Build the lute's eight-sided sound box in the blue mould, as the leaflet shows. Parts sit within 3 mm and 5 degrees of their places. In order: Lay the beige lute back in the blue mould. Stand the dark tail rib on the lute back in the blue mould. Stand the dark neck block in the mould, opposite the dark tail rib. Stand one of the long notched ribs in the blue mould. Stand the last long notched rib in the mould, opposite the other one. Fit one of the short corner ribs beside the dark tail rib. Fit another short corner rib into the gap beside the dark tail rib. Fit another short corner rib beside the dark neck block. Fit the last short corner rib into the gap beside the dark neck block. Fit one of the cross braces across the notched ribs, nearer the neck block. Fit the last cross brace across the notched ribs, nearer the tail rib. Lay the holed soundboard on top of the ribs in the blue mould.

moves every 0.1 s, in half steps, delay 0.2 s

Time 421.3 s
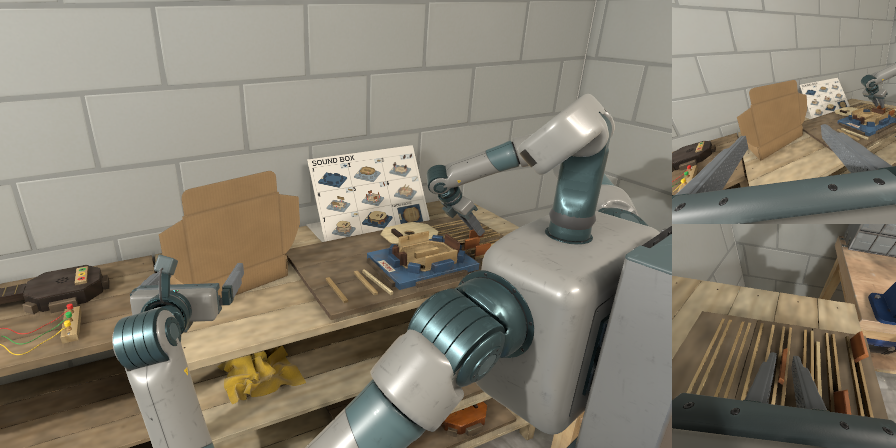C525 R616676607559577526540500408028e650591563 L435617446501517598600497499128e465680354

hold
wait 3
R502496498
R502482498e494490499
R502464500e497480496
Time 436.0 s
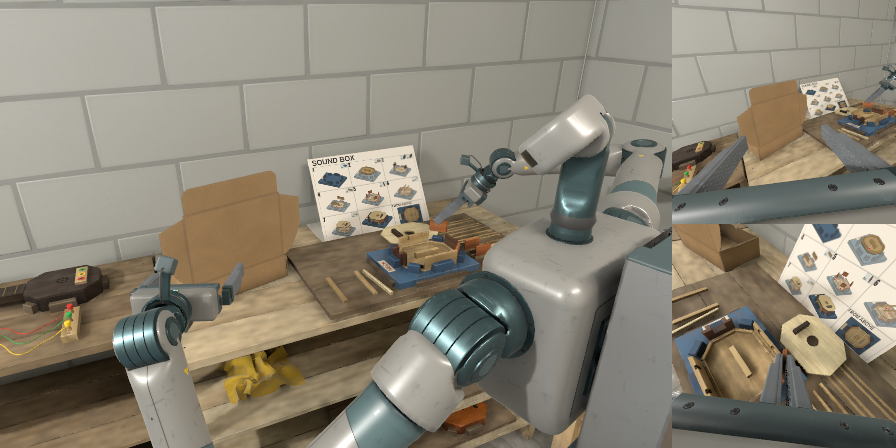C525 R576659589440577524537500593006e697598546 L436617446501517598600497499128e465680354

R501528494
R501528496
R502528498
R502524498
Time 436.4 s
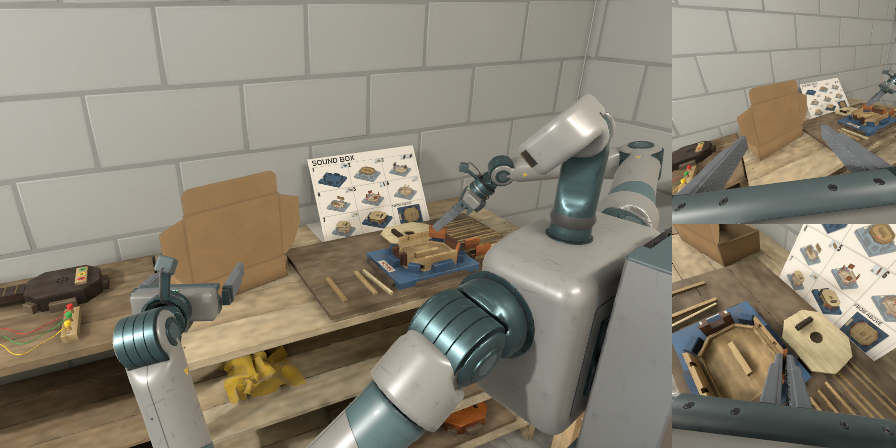C525 R576664588440577524537500593006e696600547 L436617446501517598600497499128e465680354

R502516498
hold
hold
hold
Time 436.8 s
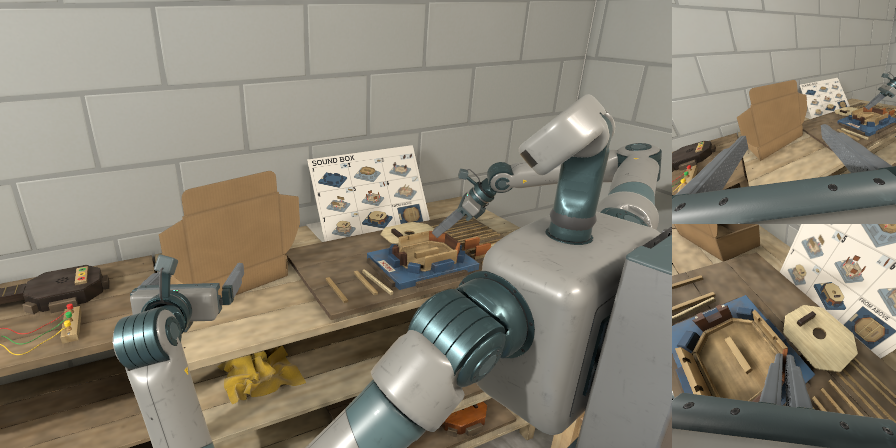C525 R576669588440577524537500593006e696601547 L436617446501517598600497499128e465680354

R500500498500500500521
hold
hold
hold
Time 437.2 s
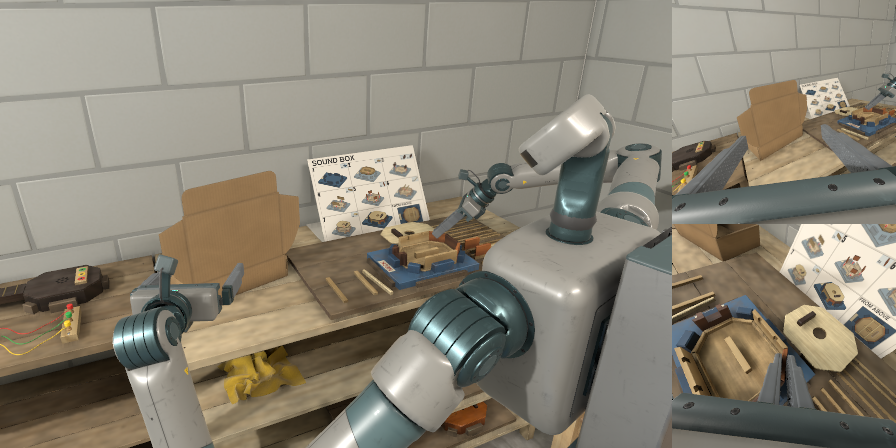C525 R576669588440577524537500593025e696601547 L436617446501517598600497499128e465680354

R502488500
R502472500
R508456500500494500500
R520446498500484500500
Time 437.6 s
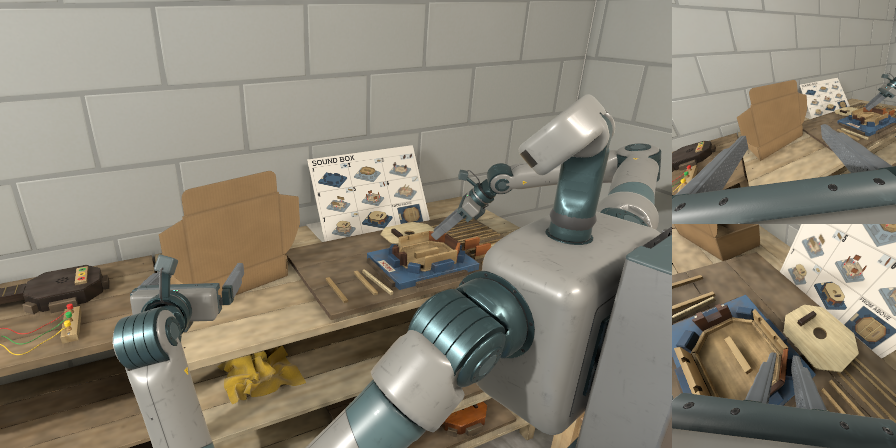C525 R576669588440577524537500593027e696601547 L436617446501517598600497499128e465680354

R535452500500474498500
R547470499500464500500
R555488500500458500500
R557496499500454500500
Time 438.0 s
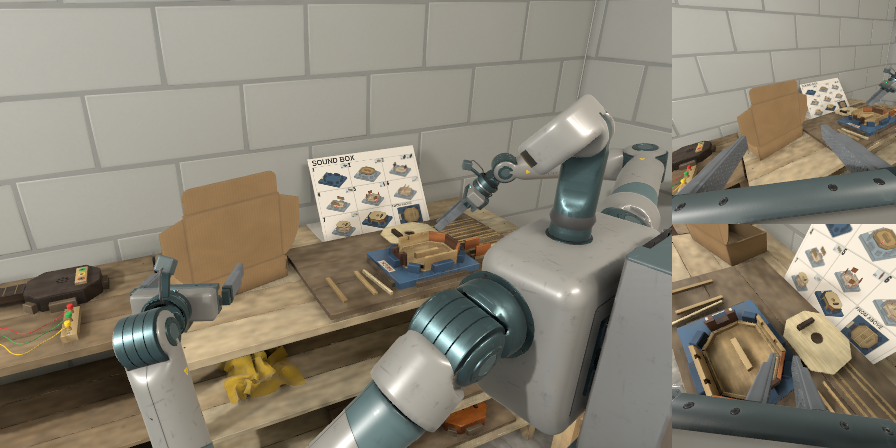C525 R579661588439577519530500595027e699601545 L435617446501517598600497499128e465680354

R559498499500454500500
R557498499500454502500
R559498499500454502500
R559498499500454500500
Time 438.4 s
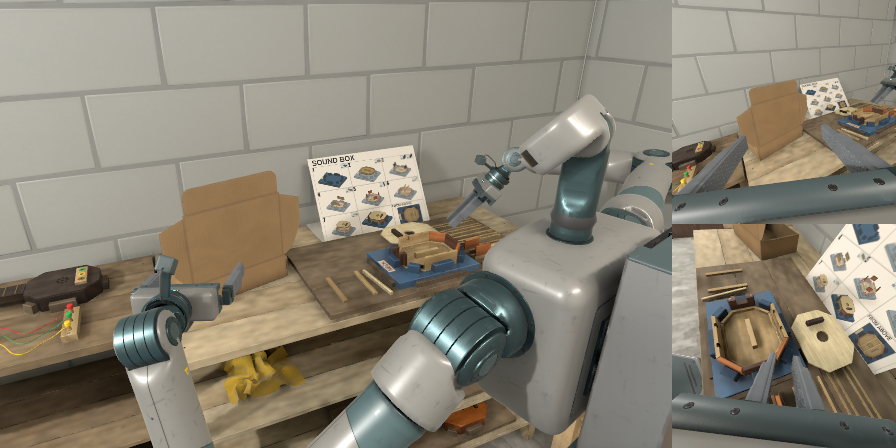C525 R588660588436577502504500600027e704604542 L436617446501517598600497499128e465680354

R557502497500454500500
R553510498502456500500
R542522498502466500500
R528534499502478500500
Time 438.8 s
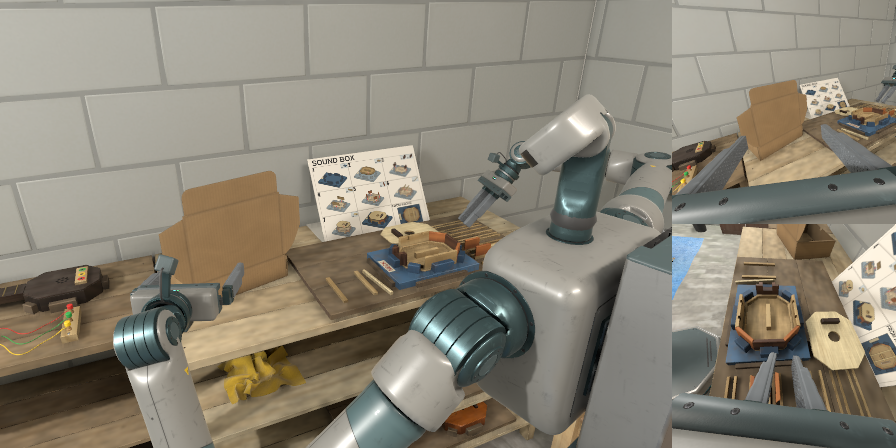C525 R599660589437576484476500597027e704605542 L436617446501517598600497499128e465680354

R514536499500490498500
hold
R502508498
hold
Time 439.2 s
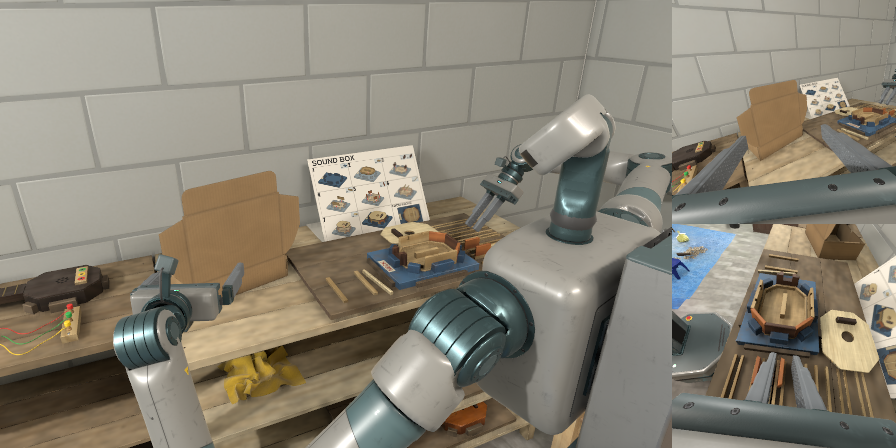C525 R604665589441576475461500592027e702606543 L436617446501517598600497499128e465680354

hold
hold
R500516500
R500536500
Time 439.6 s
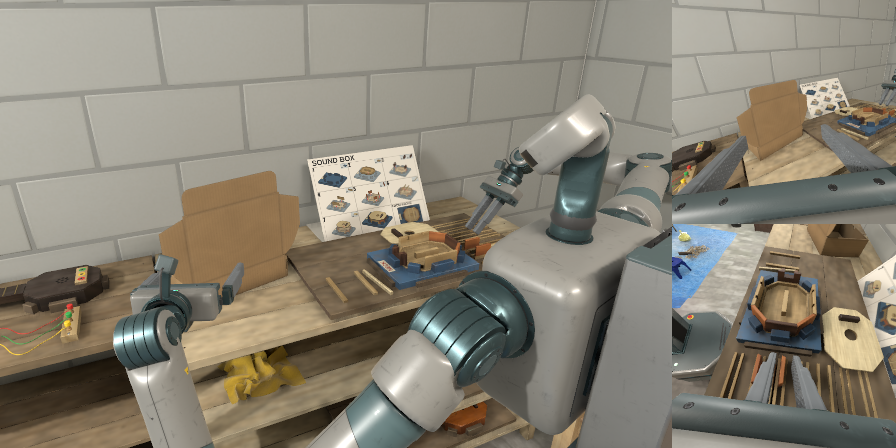C525 R605666589441577474460500592027e702606544 L436617446501517598600497499128e465680354

R500550500
R500548500e489502508
R502532498
hold
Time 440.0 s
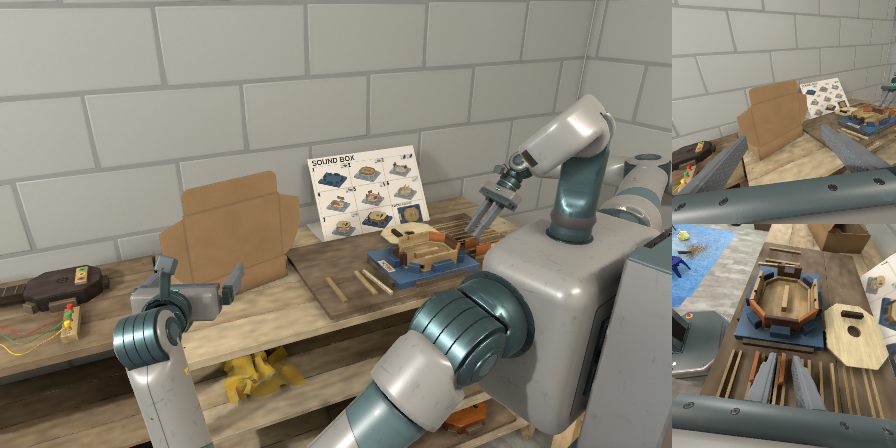C525 R604671589441577474461500592027e701607544 L436617446501517598600497499128e465680354

hold
hold
hold
R500498498500500500472
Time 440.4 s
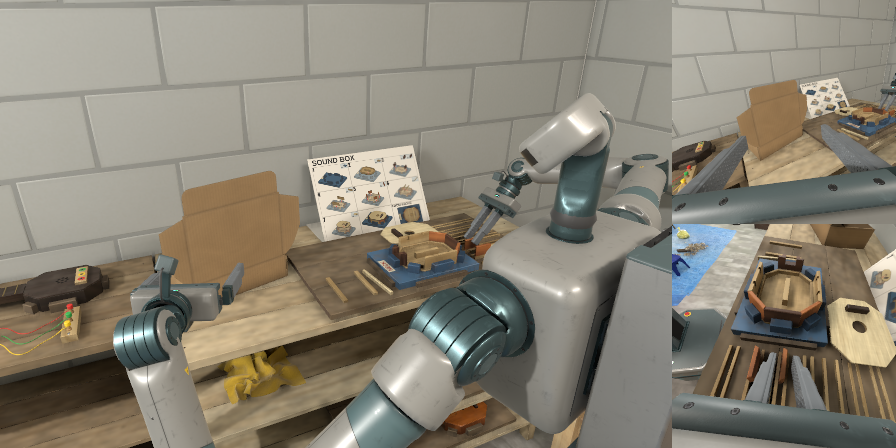C525 R605676589441577474460500592027e701607545 L436617446501517598600497499128e465680354

hold
hold
hold
hold
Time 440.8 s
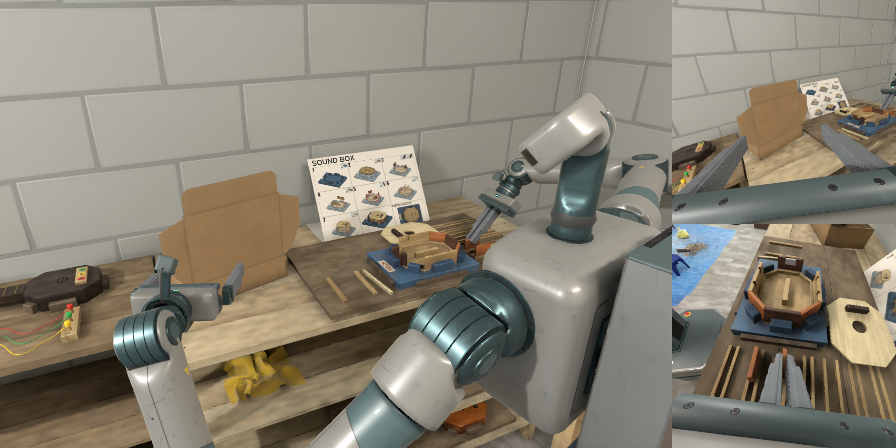C525 R604676589441577474461500592006e701607545 L436617446501517598600497499128e465680354

hold
R502496500
R502480500
R500460498
R499434496
R495416493500502500500
R474412479500510500500
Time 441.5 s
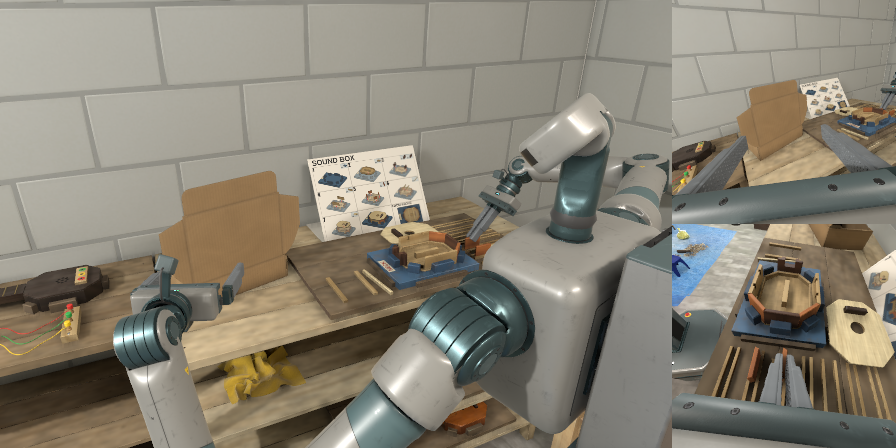C525 R605673589441577474461500592006e701607544 L436617446501517598600497499128e465680354

R449422459500520500500
R425450439500532500500
R411472429500538502500
R404490425500542502500e500488498
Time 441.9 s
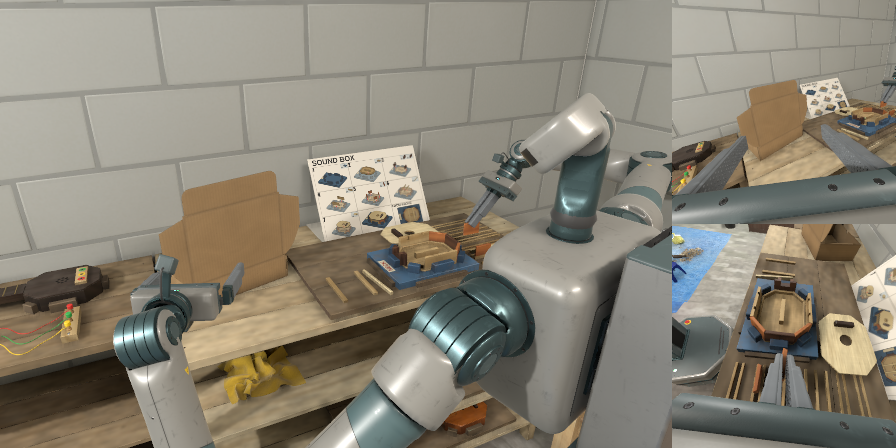C525 R601659586440577478466501594006e703605543 L436617446501517598600497499128e465680354

R402494423500542502500
R404496423500542502500
R406498424498542502500
R408496426498540502500
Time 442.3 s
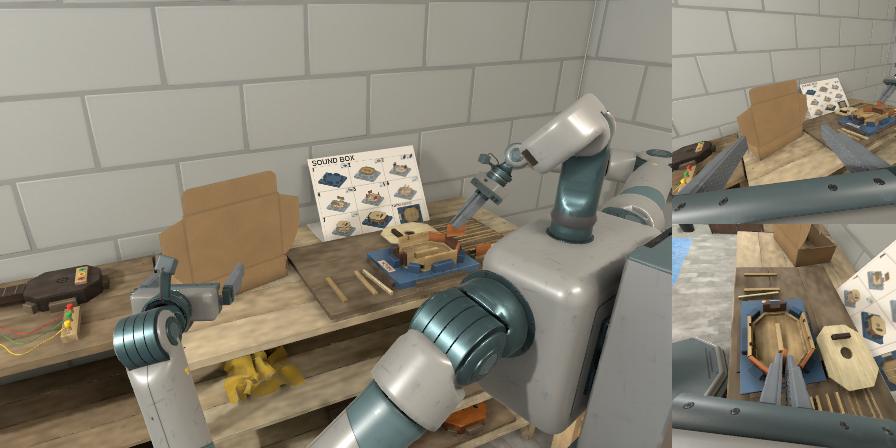C525 R584656574437577494490500599006e704603542 L436617446501517598600497499128e465680354

R413496429498538502500
R415496431500538502500e412468551
R418498434500536502500
R428500443498532502500
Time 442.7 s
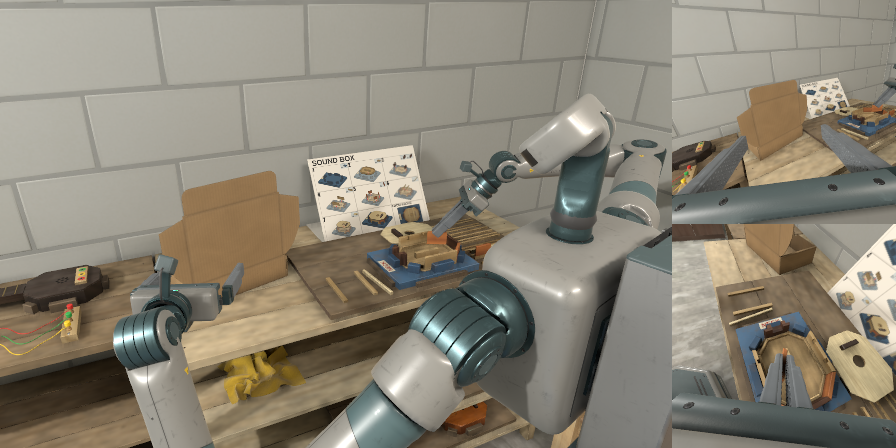C525 R568656561437577509514500599006e695598548 L436617446501517598600497499128e465680354

R443500456498526502500
R466500472498518502500
R485500487
hold
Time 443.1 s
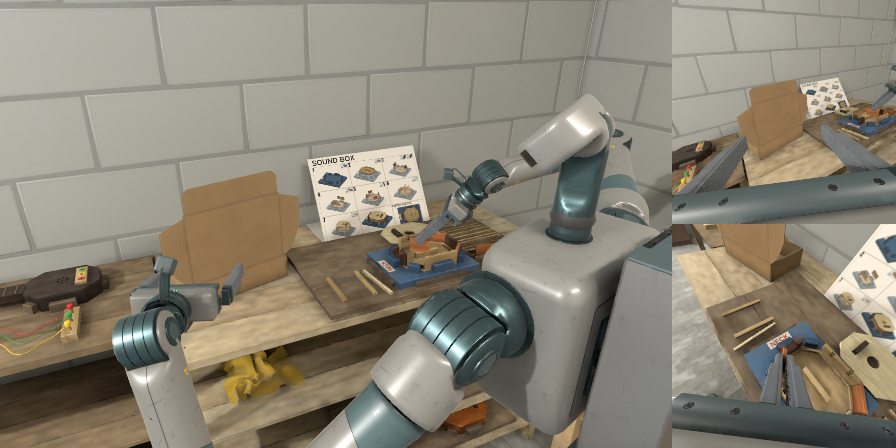C525 R555656550440577521533500594006e677593556 L435617446501517598600497499128e465680354

hold
hold
hold
hold
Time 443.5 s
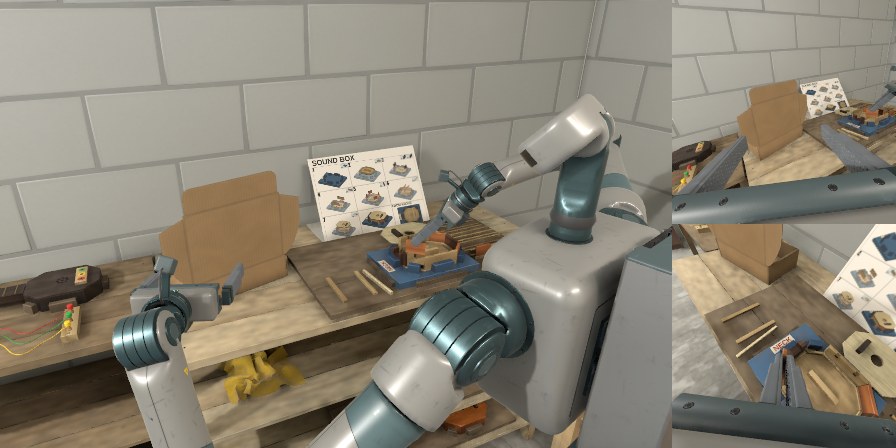C525 R553656549440577523537500593006e673592558 L436617446501517598600497499128e465680354

hold
R504500499
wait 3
R502508498
R502518498
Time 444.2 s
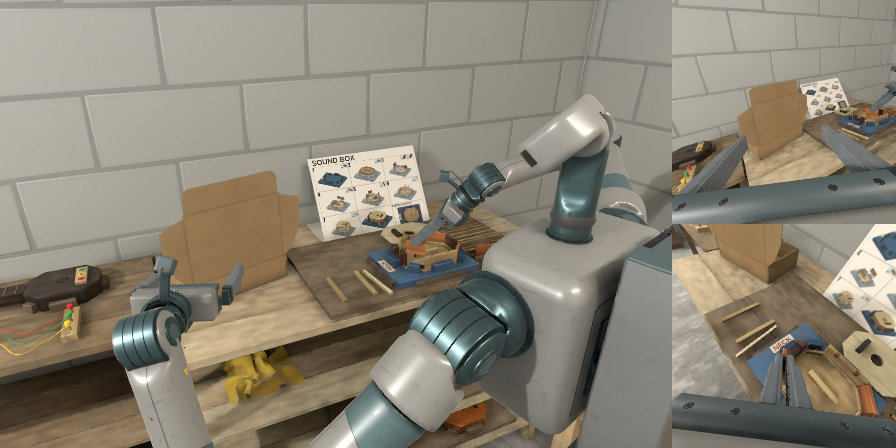C525 R553657549440577523537500593006e673592558 L435617446501517598600497499128e465680354

R502526500
R505526503
R505526505
R505526505e500510502
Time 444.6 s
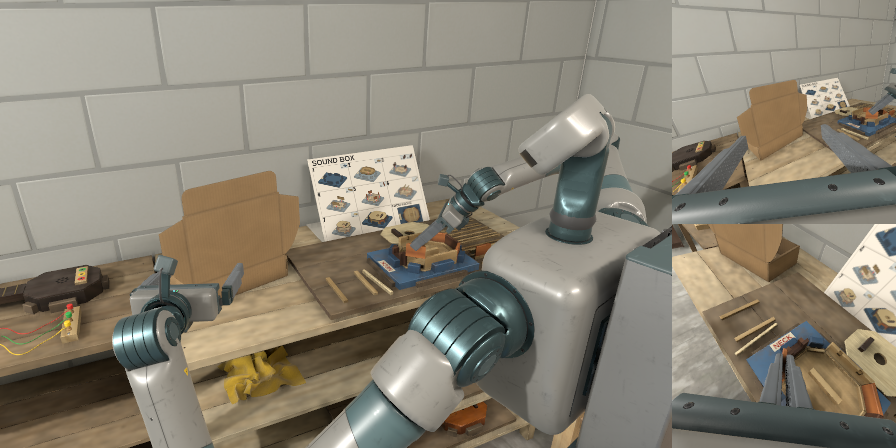C525 R553660549440577523537500593006e673594558 L435617446501517598600497499128e465680354

R503526504
R502528502
R502528500
R502526498
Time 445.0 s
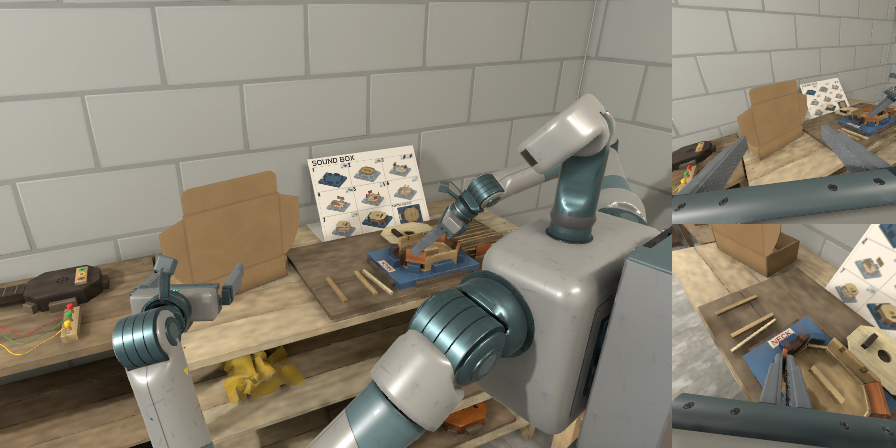C525 R553665550440577523537500593006e673596558 L435617446501517598600497499128e465680354

R502516500
hold
R502500500
hold
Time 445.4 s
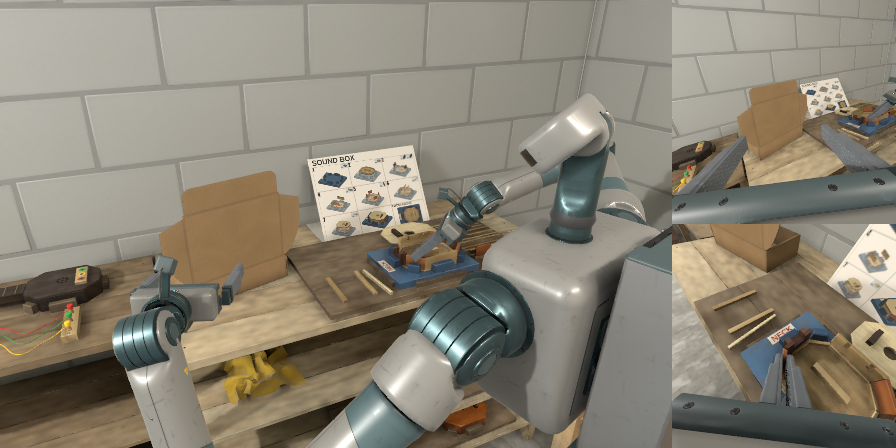C525 R553669550440577523537500593006e673599559 L435617446501517598600497499128e465680354

hold
R502500498500500498521
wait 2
R502498500
R502488500
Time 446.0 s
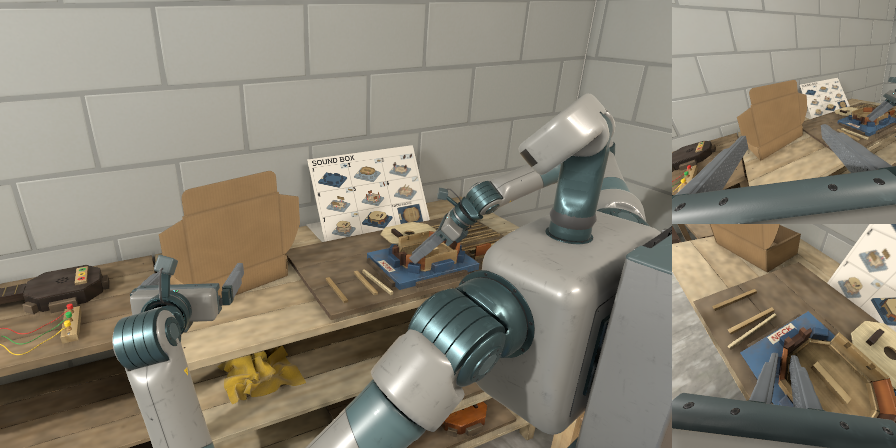C525 R553669550441577523537500593027e672599559 L435617446501517598600497499128e465680354

R502470500
R515454505500494500500
R538446517500486500500e563478470
R565456530500476500500e601486452
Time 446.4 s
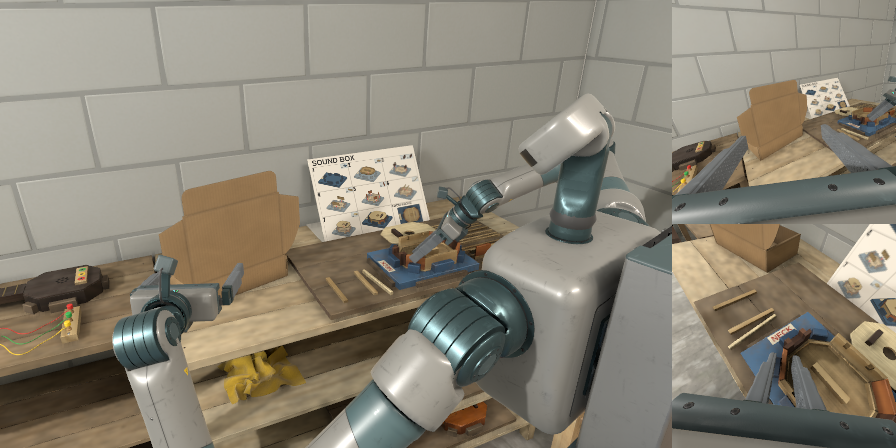C525 R553668550441577523537500593027e673598559 L435617446501517598600497499128e465680354

R583472539500468502500e617504439
R594488543500464502500
R596496547500462502500
R596498547500462500500
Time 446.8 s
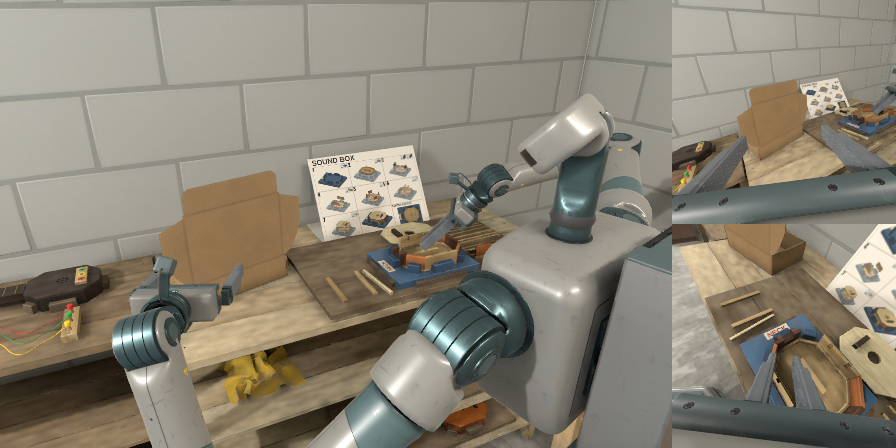C525 R562660554439577516525500597027e688596552 L435617446501517599600497499128e465680354

R600500546500460500500
R605500547500456500500
R611498550502454500500
R614498552502452500500
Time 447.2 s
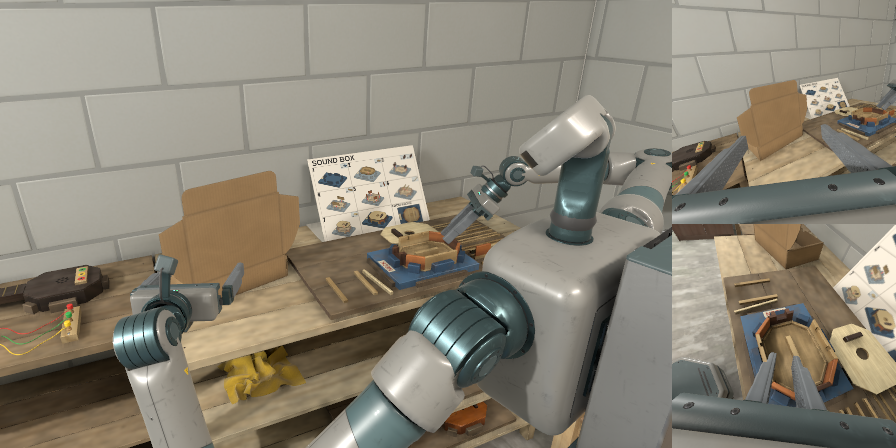C525 R579660563436577501503500600027e705604541 L436617446501517598600497499128e465680354

R611502550500454500500
R605512547500458500500
R580524536500468500500
R551536521502478498500
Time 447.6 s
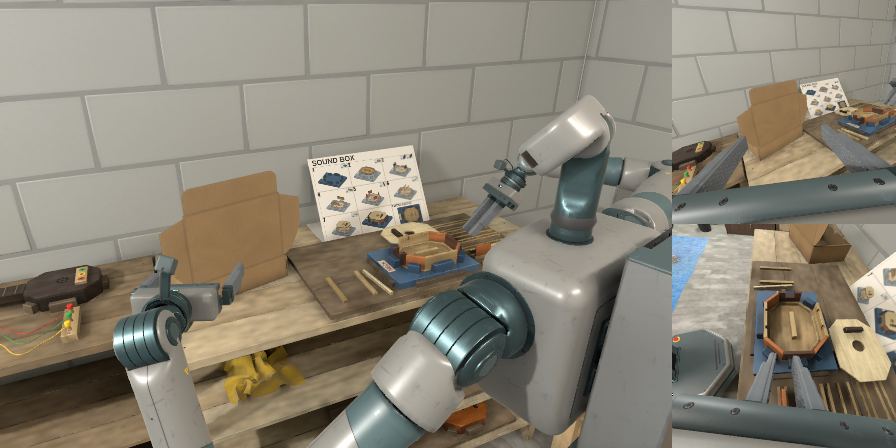C525 R599660572438576484475500597027e711609535 L436617446501517598600497499128e465680354

R524534508e491496508
R508522500e494494503
Re496494503
hold
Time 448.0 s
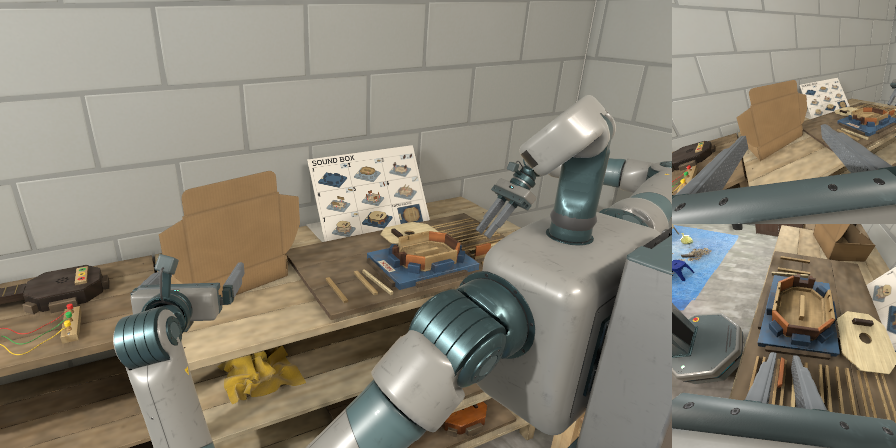C525 R610665578441576474460500592027e711610536 L436617446501517598600497499128e465680354

hold
R500500498
R500516498
R500534498
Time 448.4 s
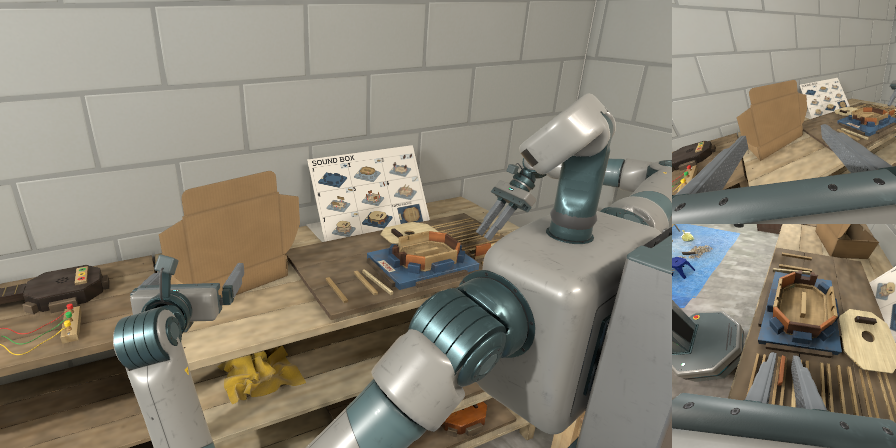C525 R610666578441577474460500592027e711609536 L436617446501517598600497499128e465680354

R500548498
R500548498
R500534498
hold
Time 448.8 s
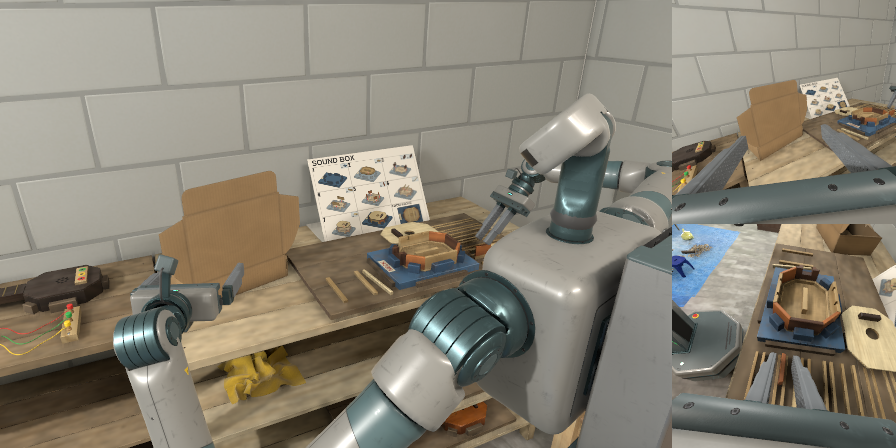C525 R610671578441577474460500592027e710609536 L436617446501517598600497499128e465680354

hold
hold
hold
hold
hold
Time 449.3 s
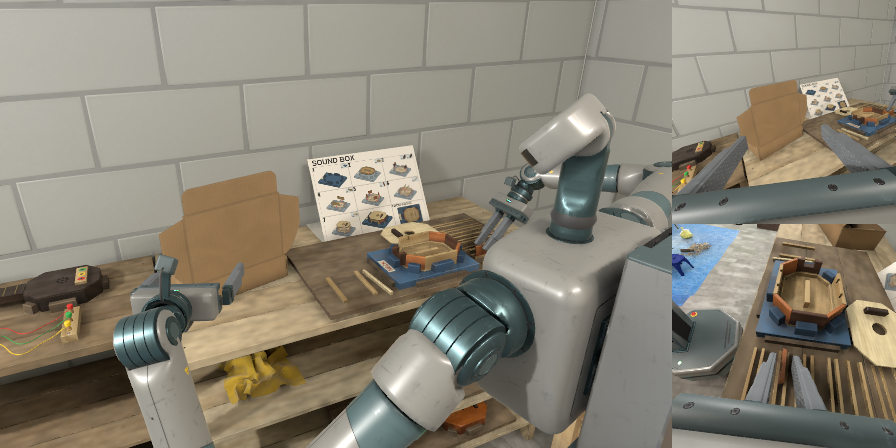C525 R610676578441577474460500592027e710610537 L436617446501517598600497499128e465680354

R500496498
hold
hold
hold
R500498498500500500472
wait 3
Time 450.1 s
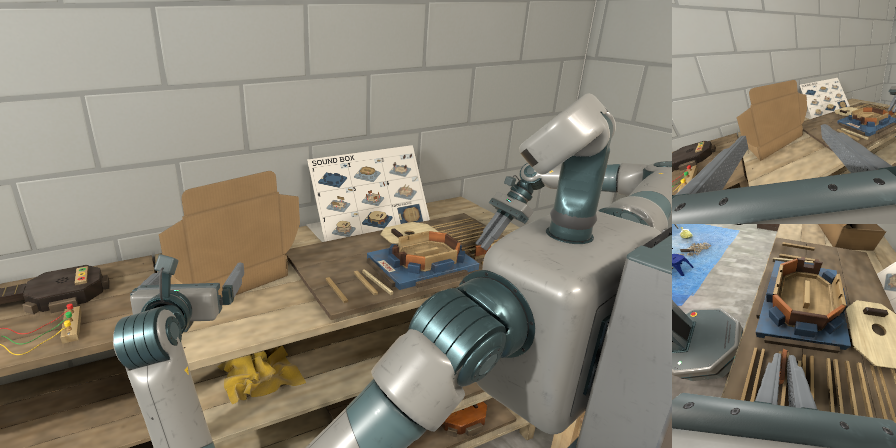C525 R610676578441577474460500592007e710610537 L436617446501517598600497499128e465680354

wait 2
R502494500
R502480500
R502458498
R500430498
R497410496500504500500
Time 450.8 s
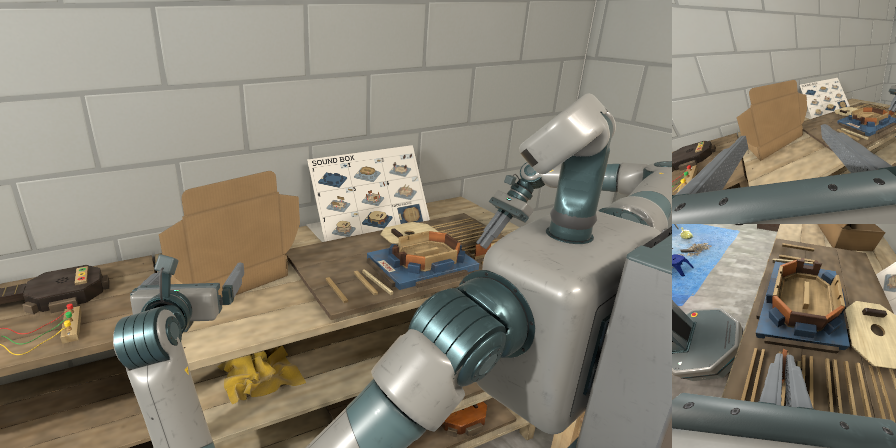C525 R610674578441577474460500592006e710610537 L436617446501517598600497499128e465680354

R483408497500516502500
R469424496500530500500
R458454496500540500500
R455478496500544500500
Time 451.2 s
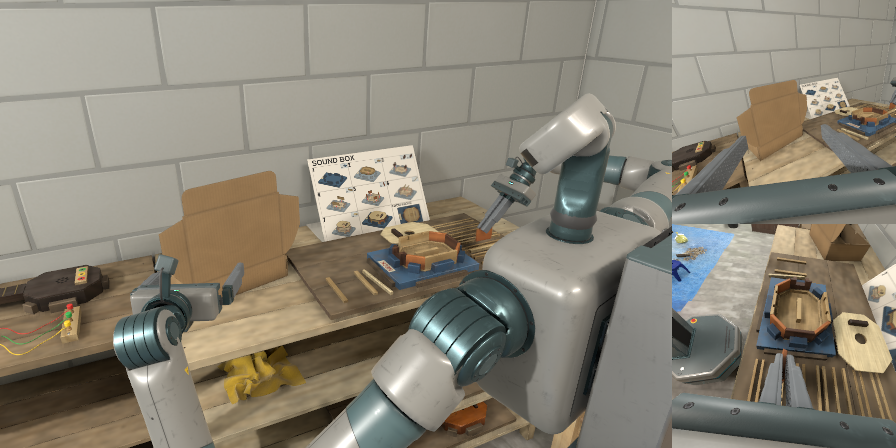C525 R608660578440577478465500594006e711609535 L436617446501517598600497499128e465680354

R455492498500546502500
R455496498500548502500
R455498496500548502500
R453498497500548502500
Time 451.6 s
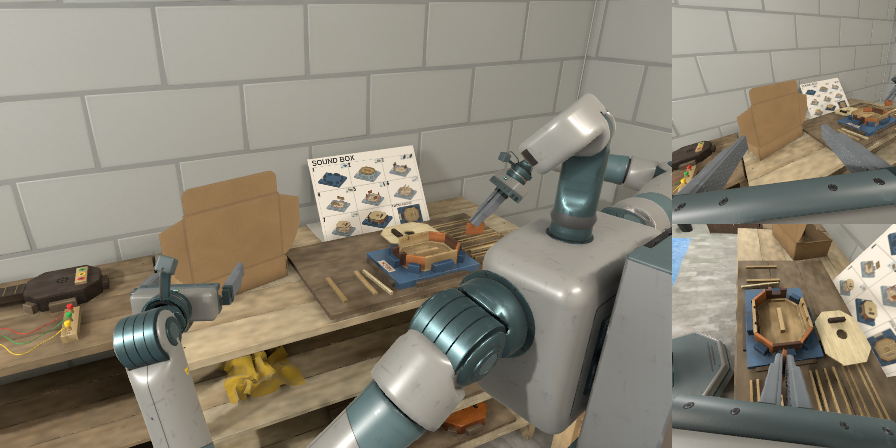C525 R600656578437577495492500600006e713609534 L436617446501517598600497499128e465680354

R453496497500546502500
R453496497500546502500
R455496498500548502500e470474526 Le500500500
R455498498500548500500
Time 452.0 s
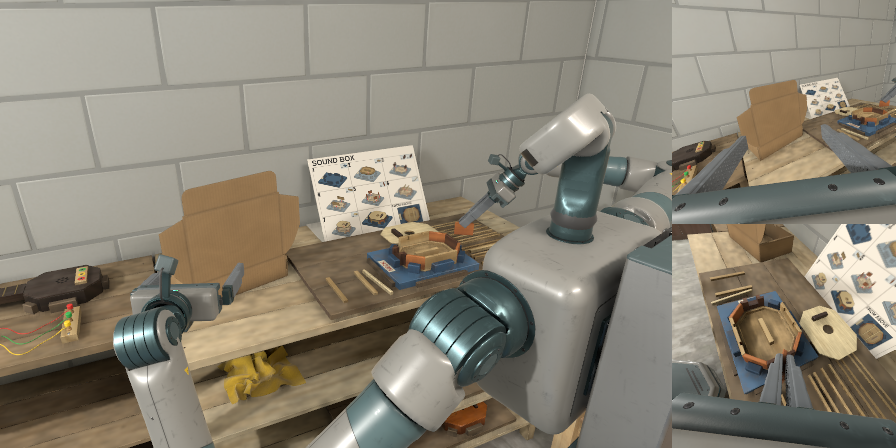C525 R592656577437577513521500598006e713609534 L436617446501517598600497499128e465680354

R455496498500548500500
R456498496500548500500
R455498496500548502500
R455498496500548502500
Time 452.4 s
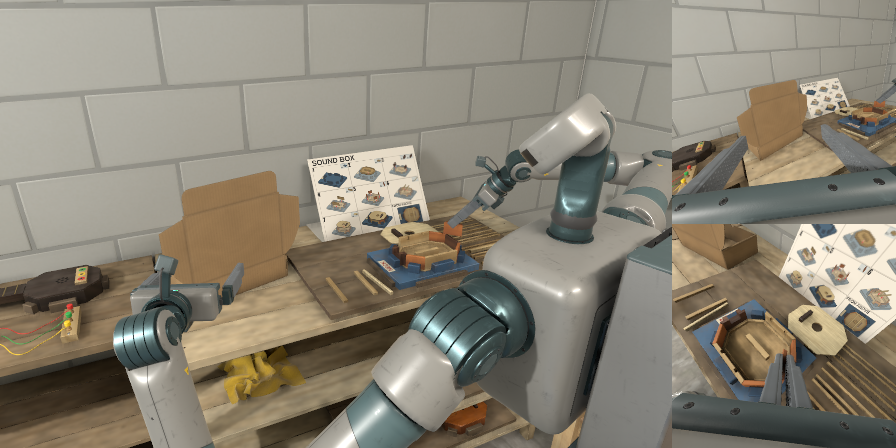C525 R584656577444577531548499588006e706604540 L436617446501517598600497499128e465680354

R455498498500548502500
R455498498500548500500e395452557
R456498496500548500500e382450553
R456496496500548500500e375450548
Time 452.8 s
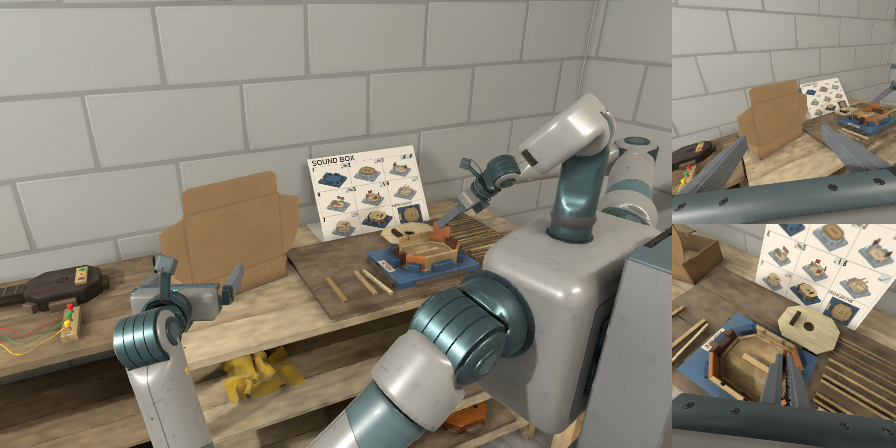C525 R576656577455577546571500570006e693597549 L436617446501517598600497499128e465680354

R456498496500548500500
R457498498500548502500
R456498496500548502500
R456498496500548500500
